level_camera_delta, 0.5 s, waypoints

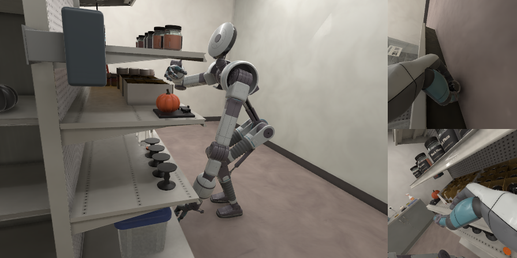R -87 134 1597, 56 44 -70, -76 -7 -65, 60, tips 62 30 150, 30 90 154, 6 130 154. L -69 1184 1480, -53 80 -28, 40 -5 -92, 17, tips 22 -32 153, 23 -84 155, 9 -55 83. Camera 1217, 2 29 96, 100 -7 0

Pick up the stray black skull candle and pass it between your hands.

R500500500500500500499t500500500i500500500m500500500 L547423493518477483485t501489498i502513497m500499495
